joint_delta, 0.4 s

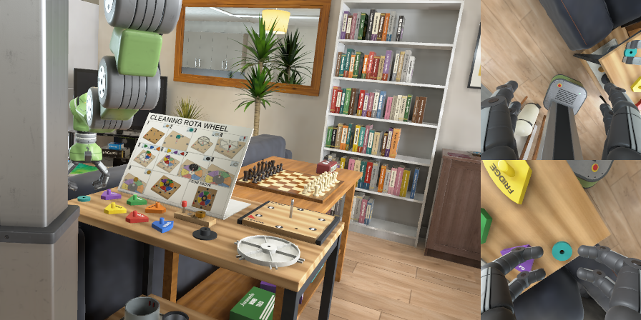R joints -25 24 31 36 144 110 58, 563 30 37, 0 0 -100, -37 93 0, 45, tips 18 -31 130, 18 31 130, -18 31 130, -18 -31 130. L joints 4 -43 92 67 111 158 -141, 409 222 190, 0 0 -100, 37 -93 0, 126, tips 18 74 147, 18 -74 147, -18 -74 147, -18 74 147. Torso joints 756. Base. Camera -670 -316 422, 97 -10 -20, -9 -99 9

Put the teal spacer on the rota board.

R500505490498505489506501t500500500i500500500m500500500r500500500 L500499501501500500500500
